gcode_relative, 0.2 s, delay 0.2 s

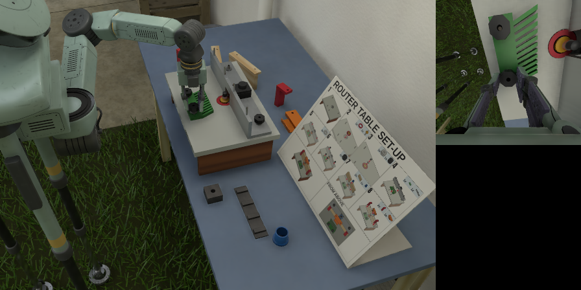R 578 118 170, 0 0 -100, 99 -15 0, 31. Base. Camera 344 -894 1030, 21 67 -71, 96 -29 1

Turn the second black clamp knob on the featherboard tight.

G91 G1 X0.0 Y0.0 Z0.0 A0.0 B0.4 C-23.7 S25.7
